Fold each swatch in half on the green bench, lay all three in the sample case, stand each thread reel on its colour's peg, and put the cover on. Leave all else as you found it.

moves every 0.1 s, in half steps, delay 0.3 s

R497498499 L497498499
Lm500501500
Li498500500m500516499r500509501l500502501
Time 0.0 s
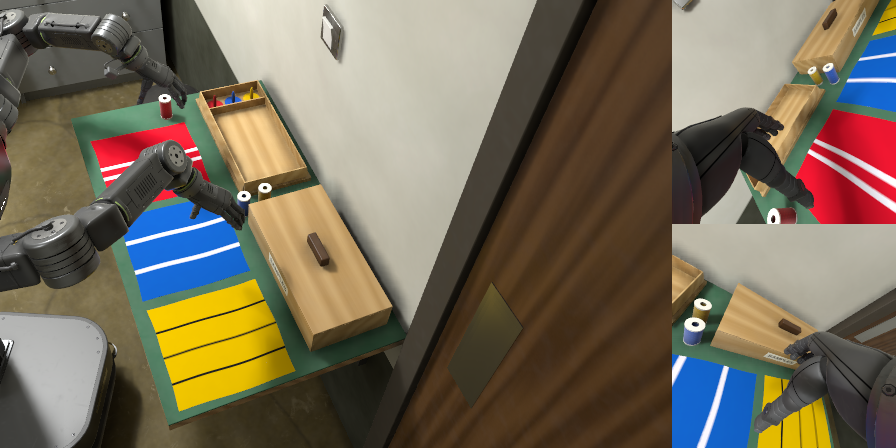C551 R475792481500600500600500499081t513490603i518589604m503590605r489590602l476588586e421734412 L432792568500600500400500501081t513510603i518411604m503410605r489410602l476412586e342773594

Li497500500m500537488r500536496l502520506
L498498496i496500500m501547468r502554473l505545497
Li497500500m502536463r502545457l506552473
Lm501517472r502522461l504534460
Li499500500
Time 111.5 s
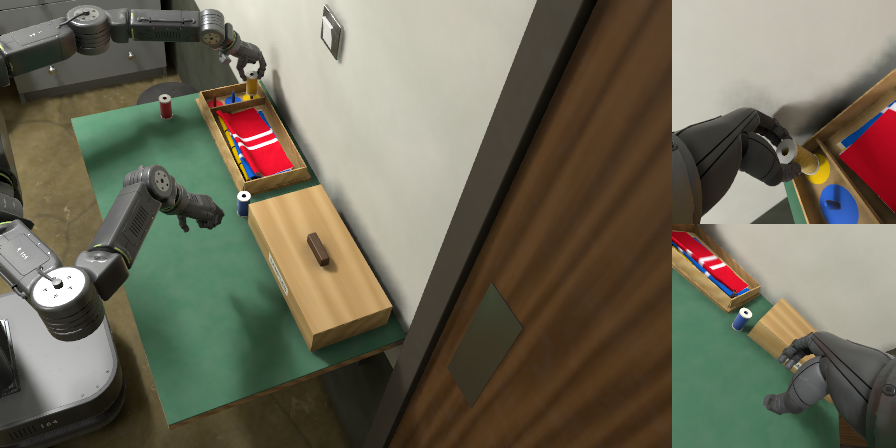C551 R465797480500600500591500541045t513511604i520568605m505568606r492534555l482533550e425748396 L483813624505600502409505459024t513480604i520443605m505444606r491464547l482465543e385769599

L497512499
L497510499
L496510500t501481495
L496512500
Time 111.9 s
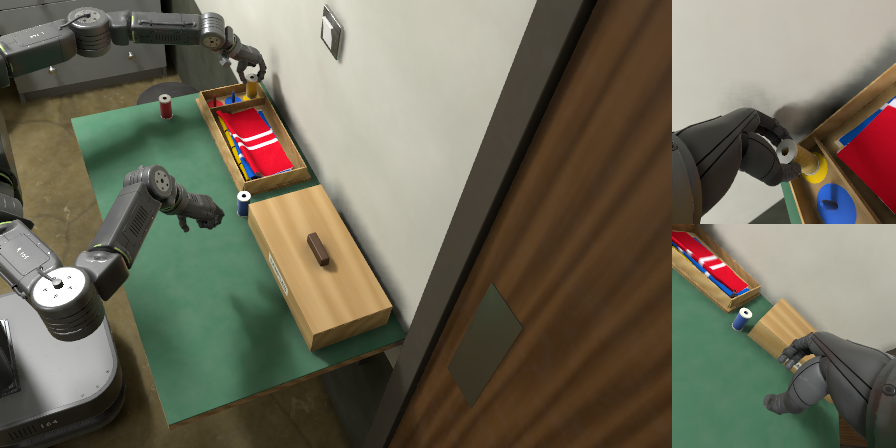C551 R465797480500600500591500541045t513511604i520568605m505568606r492534555l482533550e425748396 L483816624505600502409505459024t513480604i520443605m505444606r491464547l482465543e386770599

L496512500
L497512499
hold
hold
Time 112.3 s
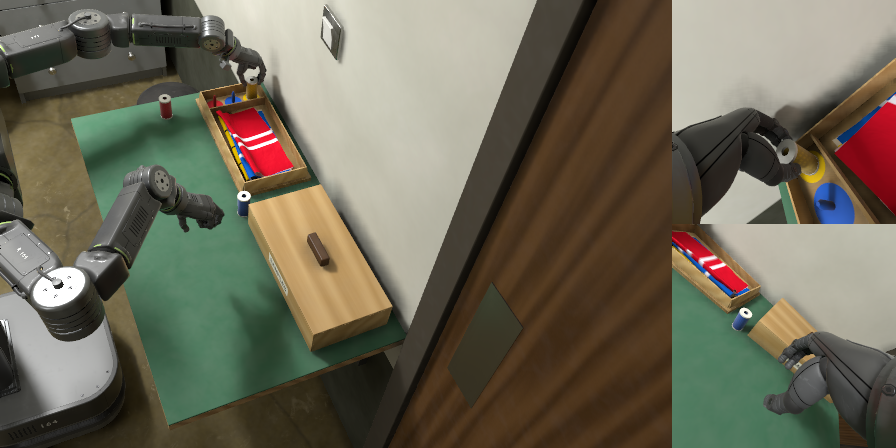C551 R465797480500600500591500541045t513511604i520568605m505568606r492534555l482533550e425748396 L483818624505600502409505459024t513480604i520443605m505444606r491464547l482465543e386771599

hold
hold
Lt501490498i499505499m500505499
L496498500t500499500i500500501m500501500
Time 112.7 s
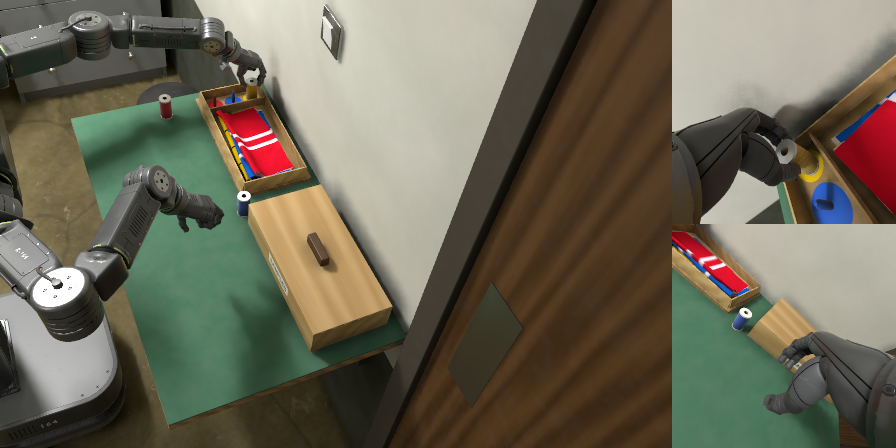C551 R465797479500600500591500541045t513511604i520568605m505568606r492534555l482533550e425748396 L483819624505600502409505459024t513480604i520443605m505444606r491464547l482465543e386771598

L496480500t500501500i500499500m500499500
L497460497t500502500i500499500m500498500e499472503
L498438490i500498499m500498499e499464503
L497430473t500502500i500497500m500497500
L499448435t500507500i500492500m500491500r500501503l500502502
L500476398t500509500i500490500m500488500l500501502
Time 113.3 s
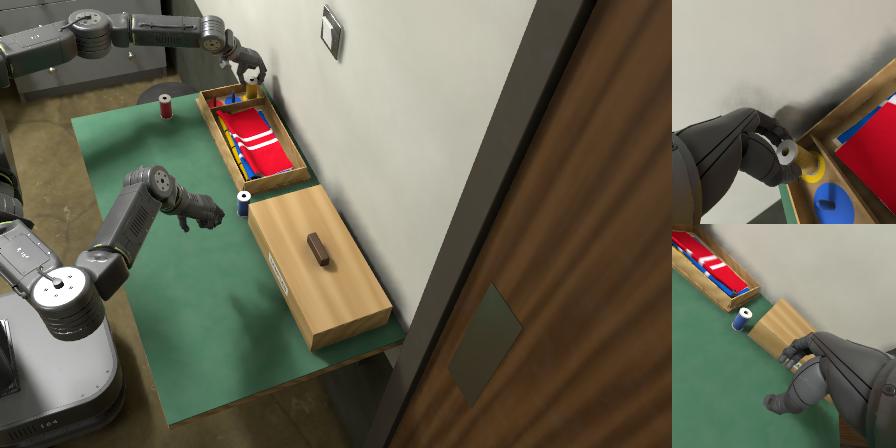C551 R466798480500600500591500541045t513511604i520568605m505568606r492534555l482533550e425748396 L483815624505600502409505459029t513483605i521441606m505442606r491464547l482465543e385768599

L503496373r500502506l501502505
L504504361l500501502e514494487
L504506357i499498500r500500503l500500501e519490479
L504506357r500500502l500500501
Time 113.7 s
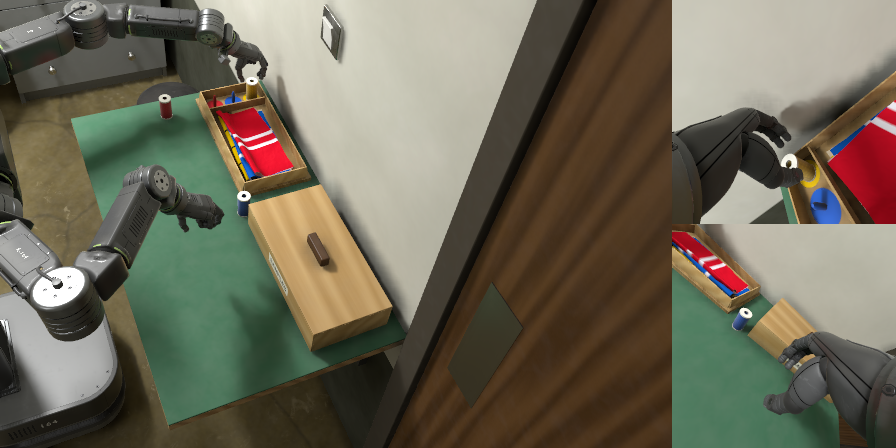C551 R465797480500600500591500541045t513511604i520568605m505568606r492534555l482533550e425748396 L483807612505600503409506459045t512490605i521432606m505432606r492465550l482466545e384764601

L503504358r500500502
L503506358
L503506358l500500501
L504506357r500500501l500500501e544500440
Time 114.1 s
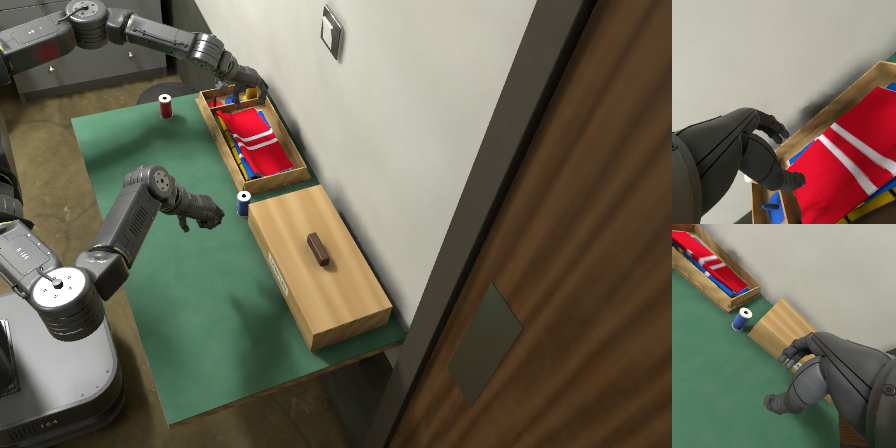C551 R465797479500600500591500541045t513511604i520568605m505568606r492534555l482533550e425748396 L484808588505600503409506458050t512492604i520429605m505429606r492466554l482467547e388763597

L503506360l500500501e545496433
L503504360l500500501e548494423
L503506358
L503504360l501500501
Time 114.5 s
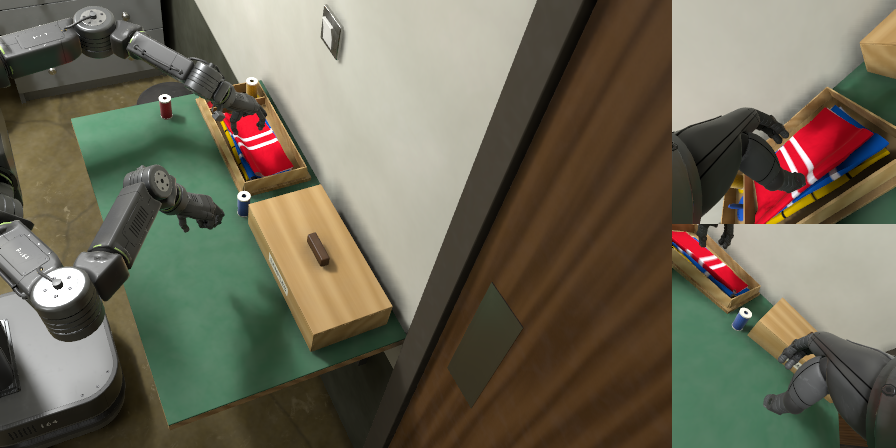C551 R465797479500600500591500541045t513511604i520568605m505568606r492534555l482533550e425748396 L485810563505600503409505458050t512492604i520429605m505429606r492466555l482467548e395762587

L503506364e540500405
L503510375e532496406
L501518404e525506422
L499524435e514512446
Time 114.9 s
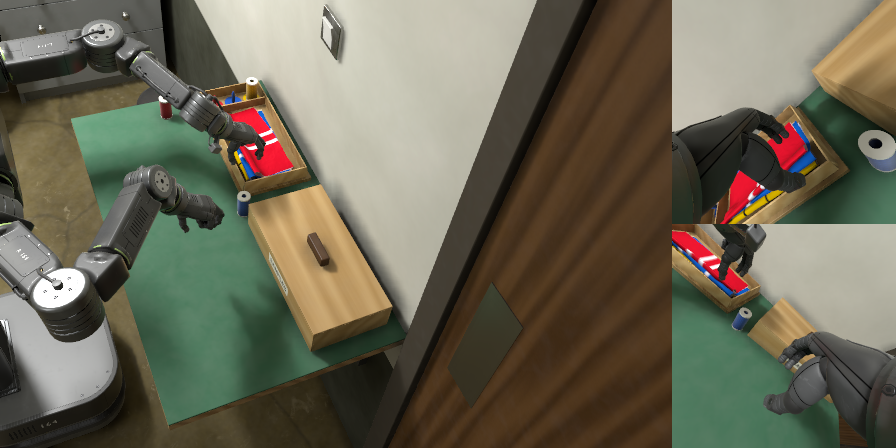C551 R465797479500600500591500541045t513511604i520568605m505568606r492534555l482533550e425748396 L485811538505600503409505458050t512492604i520429605m505429606r492466556l482467549e402762572

L497520468e507512471
Le503512488
L497502497
hold
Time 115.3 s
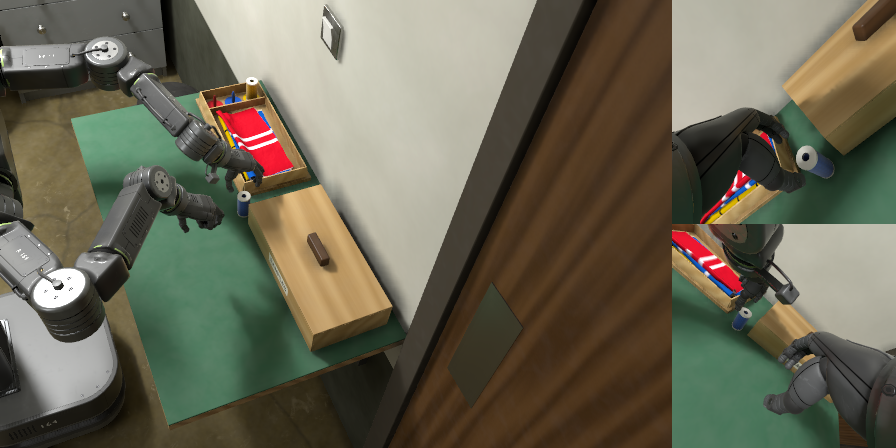C551 R465797479500600500591500541045t513511604i520568605m505568606r492534555l482533550e425748396 L486814523505600503409505458050t512492604i520429605m505429606r492466556l482467550e405763563

L498498501
hold
L498504501t500495500i500505500m500505500
L499514503
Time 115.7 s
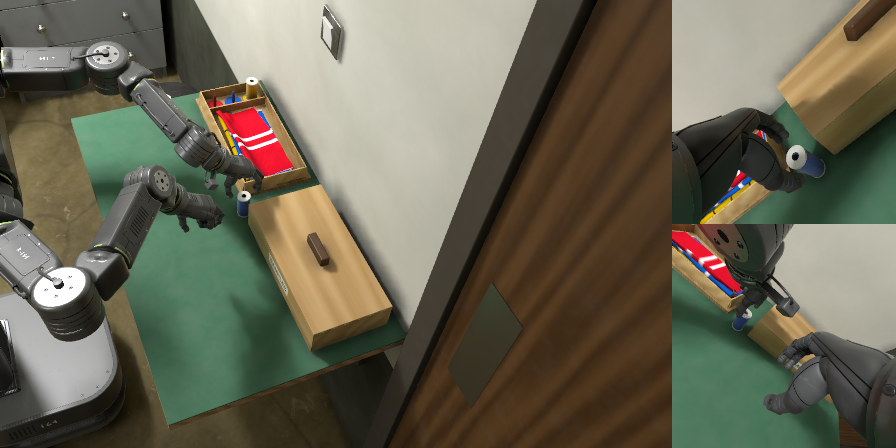C551 R465797479500600500591500541045t513511604i520568605m505568606r492534555l482533550e425748396 L486815521505600502409505459050t512492604i520429605m505429606r492466556l482467550e405764561

L501522502t500495500m500505500
L501526502t500496500i500505500m500506500
L498524501t500496500i500505500m500506500
L498518501t500496500i500505500m500506500e500526496
L496512502t500496500i500505500m500506500
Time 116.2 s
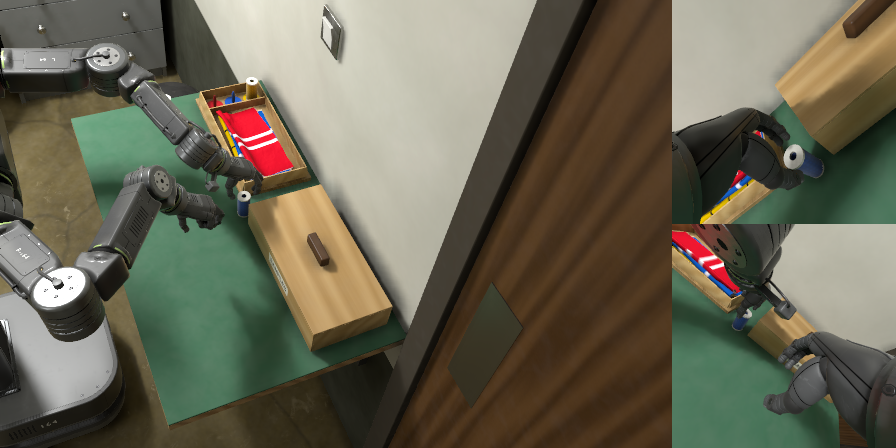C551 R465797479500600500591500541045t513511604i520568605m505568606r492534555l482533550e425748396 L486818521505600502409505459041t513488605i520434605m505434606r492466556l482467550e405766561

Lt500496500i500505500m500506500
Lt500496500i500505500m500506500
Lt500501500i500506500m500501500
Lt500496499i500502499m500502499
